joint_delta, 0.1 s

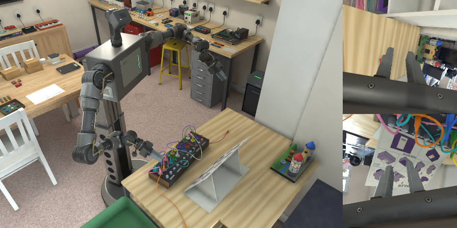R joints 17 48 -89 124 67 -45 -2, 427 -257 970, 85 9 -52, -30 89 -35, 25. L joints 69 78 -82 109 -36 -27 -4, 574 500 1126, 71 0 -71, 66 -34 66, 24. Torso joints 924. Base. Camera 938 -1172 2115, -34 71 -62, 91 42 -2

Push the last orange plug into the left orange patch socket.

R523527492485467565407500 B500500500
